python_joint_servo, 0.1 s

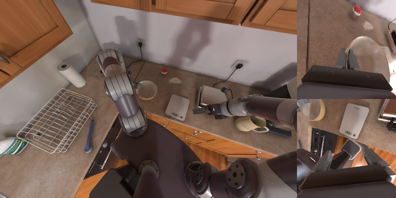R joints -7 10 0 130 37 42 113, 350 -63 297, 1 41 -91, 70 -66 -29, 94. L joints 63 35 46 90 94 48 37, 376 448 102, 74 -19 -64, 3 -95 31, 12. Torso joints 872. Camera -7 44 820, 38 31 -87, 63 -78 0
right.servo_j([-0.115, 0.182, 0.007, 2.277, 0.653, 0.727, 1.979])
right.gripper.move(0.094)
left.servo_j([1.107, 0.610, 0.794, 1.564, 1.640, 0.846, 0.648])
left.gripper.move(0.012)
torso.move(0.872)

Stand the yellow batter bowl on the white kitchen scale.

right.servo_j([-0.116, 0.182, 0.007, 2.277, 0.654, 0.726, 1.979])
left.servo_j([1.103, 0.591, 0.788, 1.584, 1.629, 0.854, 0.671])
left.gripper.move(0.000)
